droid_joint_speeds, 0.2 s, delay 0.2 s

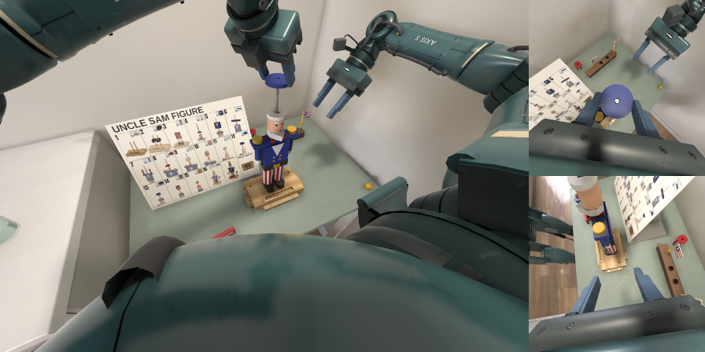R joints 106 78 -105 79 -53 89 -86, 440 -430 284, 4 56 -83, 100 -7 1, 59. L joints 106 -12 -78 71 -92 72 27, 429 -249 415, 28 -49 -83, -87 -49 0, 53. Torso joints 394. Base. Head -29 52. Camera 96 -36 575, 54 -30 -78, -48 -88 0

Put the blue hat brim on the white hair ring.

[0.00, 0.00, 0.00, -0.01, 0.00, 0.00, 0.00, 0.46, -0.11, 0.03, -0.09, 0.11, -0.09, -0.09, 0.07, 0.61, 0.000, 0.000, 0.000, 0.00, 0.00, 0.00]
